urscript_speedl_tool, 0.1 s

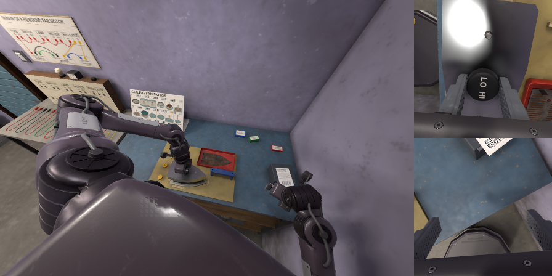R 306 601 170, 20 94 28, 81 0 -59, 110. L -121 708 341, 0 100 0, 20 0 98, 39. Head 36 51. Camera 837, 0 78 63, 100 0 0

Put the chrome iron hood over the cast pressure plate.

speedl(in_tool([0.000, 0.000, 0.000, 0.00, 0.00, 0.00]), a=5) # right
rq_move(0) # right
speedl(in_tool([0.000, -0.003, 0.084, 0.00, 0.00, 0.00]), a=5) # left
rq_move(187) # left
set_head([0.00, 0.00])
